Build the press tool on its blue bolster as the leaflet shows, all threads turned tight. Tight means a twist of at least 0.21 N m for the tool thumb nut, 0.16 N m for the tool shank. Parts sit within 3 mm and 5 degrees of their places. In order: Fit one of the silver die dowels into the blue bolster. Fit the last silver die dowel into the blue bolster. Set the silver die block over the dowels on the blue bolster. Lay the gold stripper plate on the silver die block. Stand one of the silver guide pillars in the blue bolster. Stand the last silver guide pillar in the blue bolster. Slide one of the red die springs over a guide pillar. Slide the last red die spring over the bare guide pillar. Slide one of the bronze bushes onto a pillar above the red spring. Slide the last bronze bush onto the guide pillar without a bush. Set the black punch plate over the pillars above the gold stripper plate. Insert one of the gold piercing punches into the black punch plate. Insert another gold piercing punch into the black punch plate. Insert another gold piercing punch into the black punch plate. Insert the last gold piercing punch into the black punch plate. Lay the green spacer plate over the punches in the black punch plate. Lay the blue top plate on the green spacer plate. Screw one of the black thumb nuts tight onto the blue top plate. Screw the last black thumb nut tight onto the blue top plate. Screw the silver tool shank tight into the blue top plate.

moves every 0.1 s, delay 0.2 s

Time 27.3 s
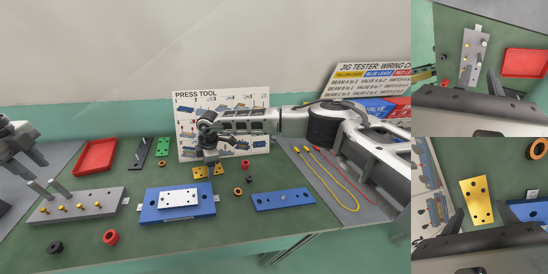C538 R499614342501600500523500403074e561539310 L381577311500600500488500599035e368524241

hold
hold
hold
R500500500500500500460
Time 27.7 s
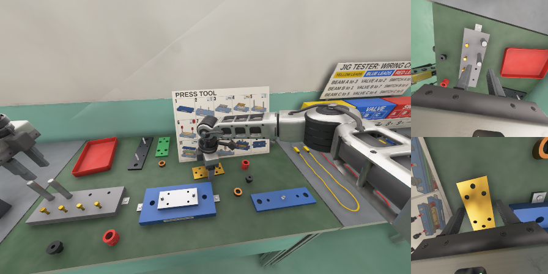C538 R499616342500600500523500403074e560540310 L381577311500600500488500599035e368524241

R500500500500500500460
R500500500500500500460
R500500500500500500490
R498492498500500500490
R496478494500501500490
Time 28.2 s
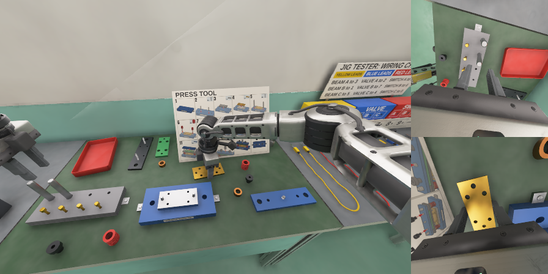C538 R499616342500600500523500403056e560540310 L381577311500600500488500599035e368524241

R487466484500502501500e500478502
R475463468500503501500
R466468455500504500500
R462476449500505499500
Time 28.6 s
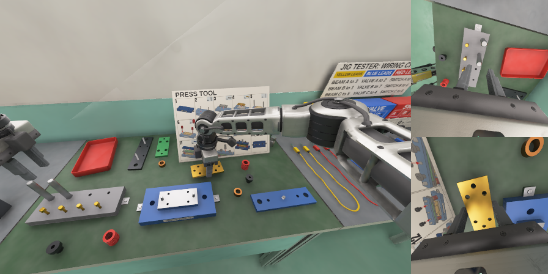C538 R495607337500600500521500402056e560532311 L381577311500600500488500599035e368524240

R464485450500505500500
R467492455500505500500
R475499466
R486505481499502500500
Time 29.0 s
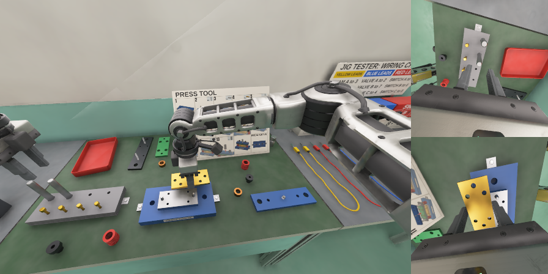C538 R478598314500600501513501401056e549529311 L381577311500600500488500599035e368524241

R495506493
hold
R499499500
hold
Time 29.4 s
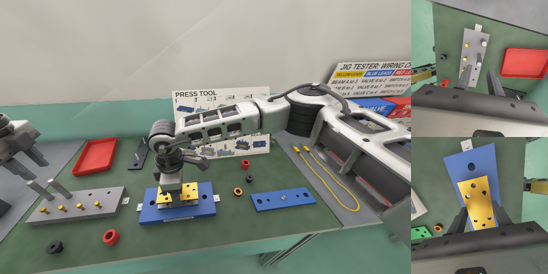C538 R475600309500600500512500401056e545530311 L382577311500600500488500599035e368524241

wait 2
R500501500
R499505499
R499508499
R500508500
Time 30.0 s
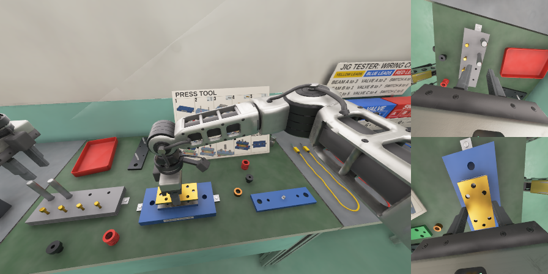C538 R474601309500600500512500401056e545531311 L381577311500600500488500599035e368524241

R501508500
R500506500
R500503500
hold
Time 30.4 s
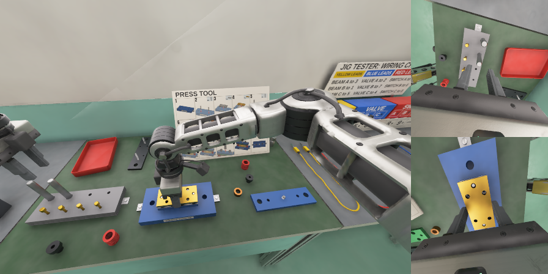C538 R474605308500600500512500401056e544533311 L381577311500600500488500599035e368524240

hold
R500500500500500500512 L502511500
R500498500 L502523500
R503491501 L502530500
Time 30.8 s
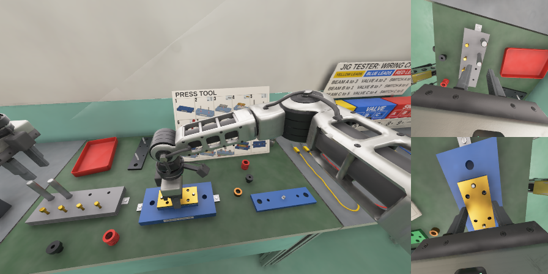C538 R474605309500600500512500401067e544533311 L382578312500600500488500599035e368525241

R509483505 L501531500
R524482515 L501531500
R538486523 L500528500
R547490529 L501519500e501500502
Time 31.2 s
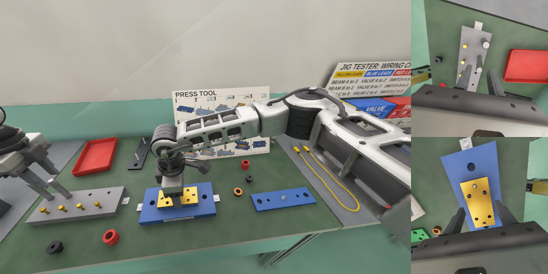C538 R477600310500600500512500401068e550530312 L382590311500600500488500599035e368527242

R551494530500500500500 L500511500
R552495531 L500504500
R552496532
R552495532
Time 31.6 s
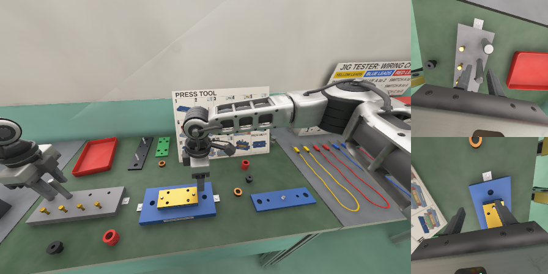C538 R497597322500600500512500401068e569528309 L382597312500600500488500599035e368528242

R552495532
R551496531
R550498530e524497488
R544502526
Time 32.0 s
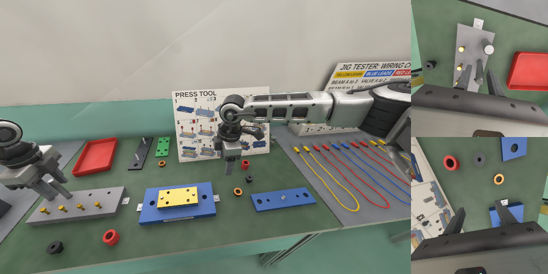C538 R522595338500600500512500401068e585527304 L382597311500600500488500599035e368528242

R534506521
R521510513
R509509506
R502505502
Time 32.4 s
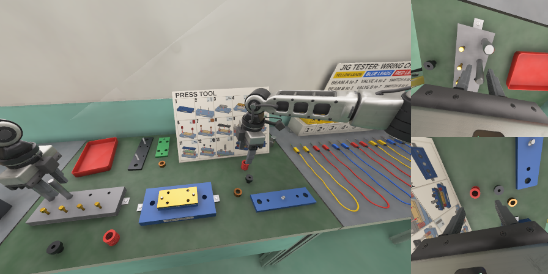C538 R536596346500600500511500401068e591528300 L382598311500600500488500599035e368528242

hold
R500500500
hold
L500500500500500500466
hold
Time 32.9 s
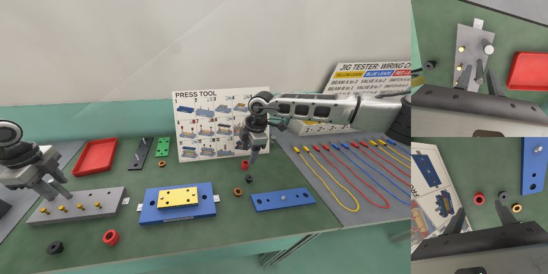C538 R538598347500600500512500401068e591529300 L382598311500600500488500599035e368528242

hold
hold
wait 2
L500498500
L500489500
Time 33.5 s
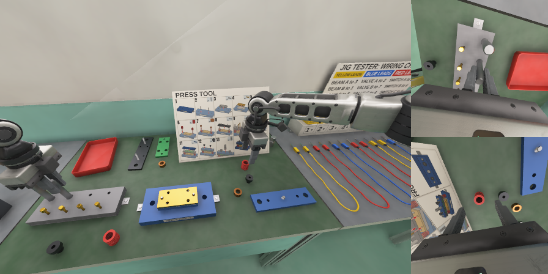C538 R538598347500600500512500401068e591529300 L382598311500600500488500599016e368528242

L500476500
L501464500
L505459500
L518467499
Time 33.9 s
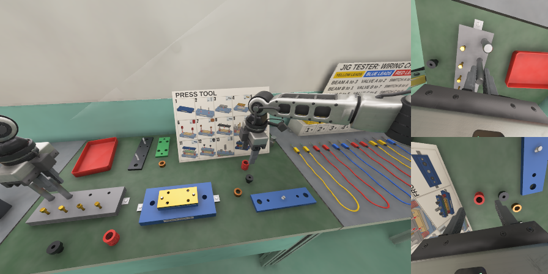C538 R538598347500600500512500401068e591529300 L382591311500600500488500599016e368527241

L532480498
L547493497
L557501497e505494518
L562506496e507492523
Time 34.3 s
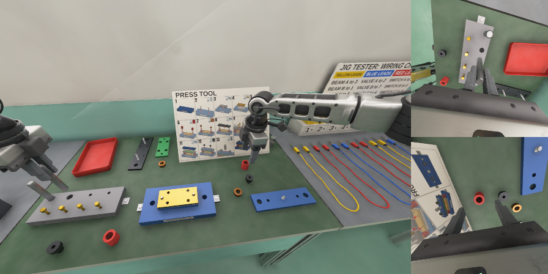C538 R538598347500600500512500401068e591529300 L395579311499600500488500599016e369524243

L562506495e510492528
R500500500 L562505495e514492533
L562505495
L562506496
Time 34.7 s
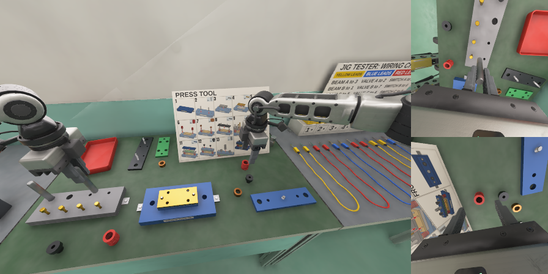C538 R538598347500600500512500401068e591529300 L421582309499600500488500599016e373521256

L561508496
L552511496
L541513497e525499530
L525512498
